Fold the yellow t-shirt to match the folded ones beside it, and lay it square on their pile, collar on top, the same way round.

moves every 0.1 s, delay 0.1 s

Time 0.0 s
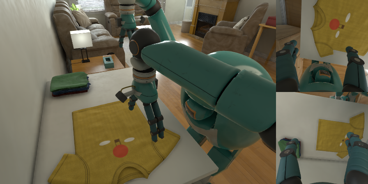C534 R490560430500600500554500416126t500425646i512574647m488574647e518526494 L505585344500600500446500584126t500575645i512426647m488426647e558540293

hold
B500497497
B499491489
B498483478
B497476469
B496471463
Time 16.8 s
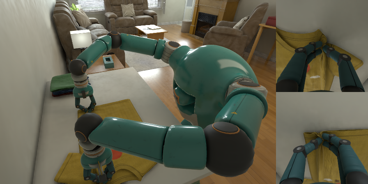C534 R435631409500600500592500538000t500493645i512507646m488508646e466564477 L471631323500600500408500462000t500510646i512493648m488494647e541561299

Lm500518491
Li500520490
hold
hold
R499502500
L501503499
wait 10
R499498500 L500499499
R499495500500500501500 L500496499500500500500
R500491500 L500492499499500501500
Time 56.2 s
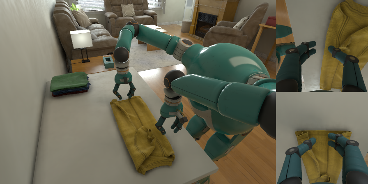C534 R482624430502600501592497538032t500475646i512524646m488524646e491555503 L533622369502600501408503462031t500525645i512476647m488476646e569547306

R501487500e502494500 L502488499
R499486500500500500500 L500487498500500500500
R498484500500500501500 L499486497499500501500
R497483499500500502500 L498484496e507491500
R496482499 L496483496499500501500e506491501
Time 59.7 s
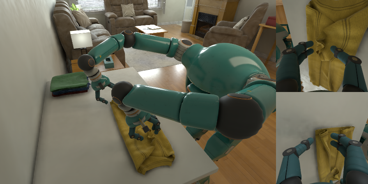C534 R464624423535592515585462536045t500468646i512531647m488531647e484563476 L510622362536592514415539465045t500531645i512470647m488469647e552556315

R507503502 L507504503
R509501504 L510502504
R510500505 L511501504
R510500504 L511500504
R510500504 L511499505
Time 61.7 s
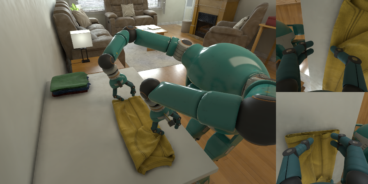C534 R485625432536592515585461535046t500468646i512531647m488531647e486560492 L533623371536592515415539465045t500532645i512470647m488469647e561553309

R510497504 L510498504
R508492503499500501500 L509493504500499501500
R505485502499500502500e505488507 L507487504499500502500
R500478500498500505500 L501480505498500505500
R494474497497500508500 L495473506497500508500
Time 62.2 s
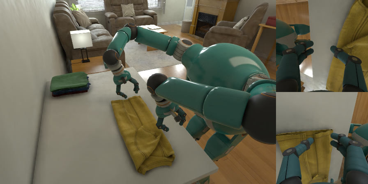C534 R489620433533593514586464536046t500468646i512531647m488531647e488557496 L537619373533593514414536465045t500532645i512470647m488469647e563550308

R488471495495500511500 L489470507495500511500
R484470493495500512500 L484470507495500512500
R483475494496500511500 L484476507496500511500
R485483494496500509500 L487483505496500509500
R491492496497500506500 L492491503
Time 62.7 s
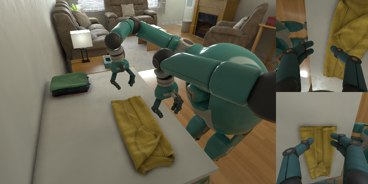C534 R482606430514599506591484538046t500468646i512531647m488531647e491550498 L530605377514599506409516462045t500532645i512470647m488469647e565541312

L497497501499500502500
R500500500
hold
R500500500 L500500500500501500500
R498501499500496500500 L499501504500504500500
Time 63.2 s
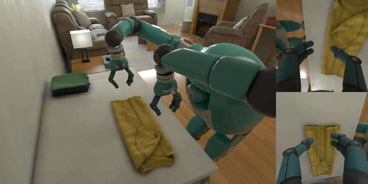C534 R480605429511599504592489538046t500468646i512531647m488531647e492549499 L529603377511599504408512463045t500532645i512470647m488469647e564539313

R496501498500491500500 L498501507500508501500
R495500497499489500500 L496500509500511501500e492498508
R495500496499488500500 L496500511500513501500e491498509
R495501496499487500500 L496500512501514501500e491499509
R495501496499486500500 L495501512501514502500
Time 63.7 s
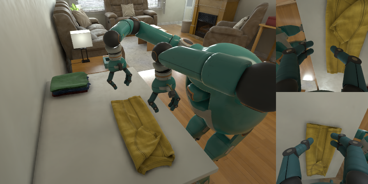C534 R478605428510599505584489554046t500468646i512531647m488531647e491550497 L527604381510599502403510480045t500532645i512470647m488469647e561539316

R495501496498485500500 L495501513500514502500
R494501496498484500500 L495501513500515501500
R494501496499484500500 L494501514500516501500
R495502496499484500500 L494501515500517502500
R495502496498483500500e499500496 L494502515500517502500
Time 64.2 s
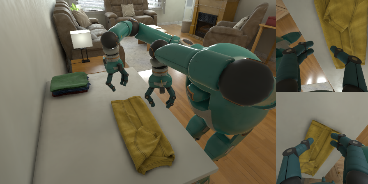C534 R475606426508600505564491576046t500468646i512531647m488531647e490552495 L524604389508600500401508508045t500532645i512470647m488469647e555540322

R495502497498482501500 L493502515500518502500
R495502497498482501500 L492502516500518502500
R495503496498482500500 L492502517500518502500
R495504496499482500500 L492502517501518502500
R496504497499481500500 L492502517501519502500
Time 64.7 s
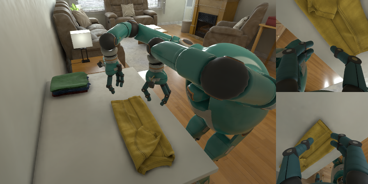C534 R472607424506600504536494593046t500468646i512531647m488531647e489553493 L520605397504600498409504541045t500532645i512470647m488469647e548541330

R497503497498481500500 L492503517500519502500
R497503497498482500500 L491503517500519502500
R497504498498482500500 L491503517500519502500e491502516
R498504498498481500500 L491503517500518503500
R499504498498481501500 L492504517501518502500
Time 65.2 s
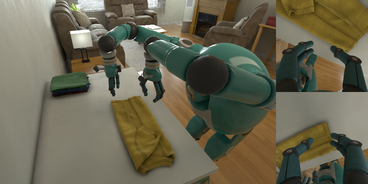C534 R470609422505600503501497600046t500468646i512531647m488531647e488555492 L515607406500600497429502570045t500532645i512470647m488469647e542544338

R499505498498482501500 L491504517501518502500
R499505499499486500500 L490504517500515502500
R499505499499490500500 L490505516500511501500
R500507499499494500500 L491508516500508501500
R501508499500496500500e500500500 L491510516500506501500
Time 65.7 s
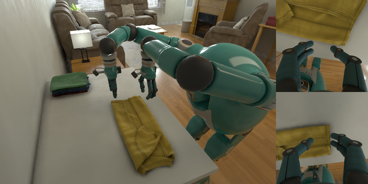C534 R470612421503600501475500597046t500468646i512531647m488531647e487558492 L510609415497600498451500587045t500532645i512470647m488469647e537547346

R501509498500497500500 L491511516499505501500
R501510498500497500500 L491512515499504501500
R501511499500497500500 L491513515500504501500
R501510498500497500500 L491513514500505500500
R501510498500498500500 L492513513500504500500
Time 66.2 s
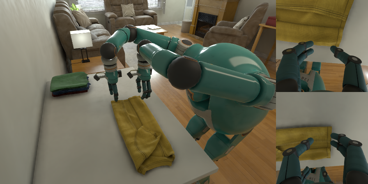C534 R470617421503600502469500595046t500468646i512531647m488531647e487559492 L505616424495600498459500591045t500532645i512470647m488469647e533551355

R501510499500498500500 L492513513500504501500
R501510499500498500500 L493512512500504501500
R500508499499498500500 L494510510
R500505499 L496506506500501500500
hold
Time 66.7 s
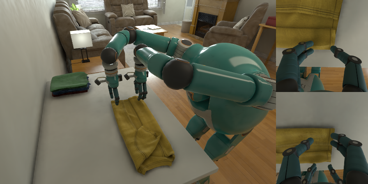C534 R471622420503600501465500594046t500468646i512531647m488531647e486561491 L501622430495600498465500594045t500532645i512470647m488469647e531556362

L500500500
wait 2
R500502501 L500502501
R500504501 L500504501
R499506501 L499506501
R499507501 L499507501501500499500
